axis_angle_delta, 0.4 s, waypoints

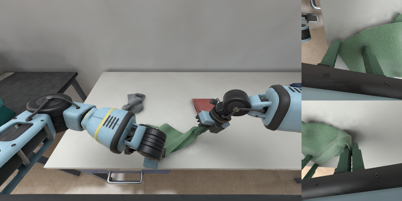R 424 -220 870, -1 29 -96, -1 -96 -29, 4. L 340 -13 819, 15 -4 -99, 97 -20 16, 47. Base. Head 0 46. Camera 192 0 1319, 70 0 -72, 0 -100 0

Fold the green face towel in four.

right position: 0.0 0.6 2.8; rotation: 0.18 -0.19 0.96 13.3; gripper: 0.3
left position: 0.0 0.1 -0.2; rotation: 0.98 -0.12 -0.16 0.3; gripper: 4.8
base: 0.0 0.0 0.0
head: 0.0 0.1
